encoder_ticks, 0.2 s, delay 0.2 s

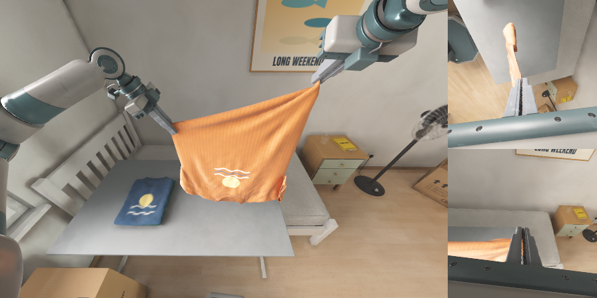R joints 123 46 -81 124 78 -94 -101, 596 -206 804, 77 -1 -64, -3 -100 -3, 5. L joints 90 56 -67 108 103 -85 146, 599 244 606, 17 -42 -89, 98 7 16, 3. Torso joints 925. Base. Camera 141 9 920, 76 7 -65, 9 -100 0
3448,2572,1128,3463,2940,977,902,5,3070,2688,1282,3272,3225,1077,3708,3,925,0,0,2048

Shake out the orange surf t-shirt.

3449,2573,1128,3463,2940,976,901,3,3070,2688,1282,3273,3225,1077,3708,0,925,0,0,2048
